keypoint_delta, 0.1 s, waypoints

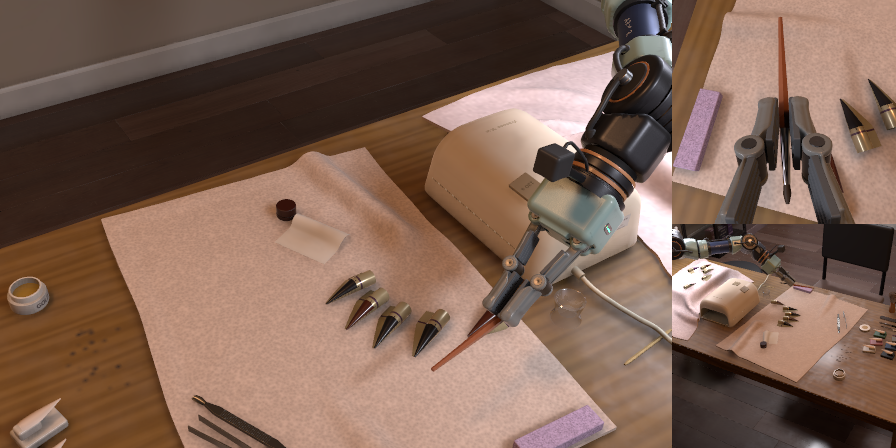R 162 551 547, -59 63 -51, -65 0 76, 7. Base. Camera 650, 0 64 77, 100 0 0

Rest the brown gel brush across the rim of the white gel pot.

R500499500499502504504502497 B503499497
